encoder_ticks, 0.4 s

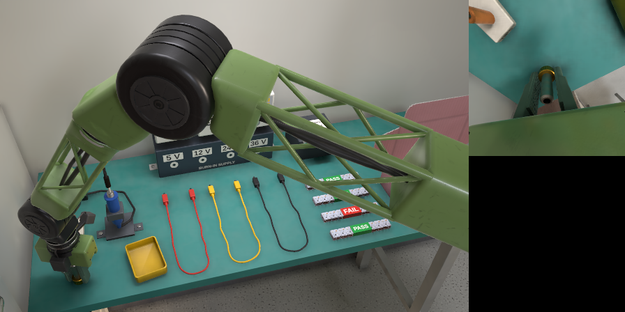R joints -8 69 77 0 35 -99, 1010 128 5, 0 0 -100, -96 -30 0, 26. Torso joints 816. Base. Camera 431 522 931, 32 -67 -67, -90 -43 0
1961,2833,2920,2047,2442,917,26,816,0,0,2048

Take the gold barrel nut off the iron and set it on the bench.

1961,2833,2920,2047,2441,917,40,816,0,0,2048
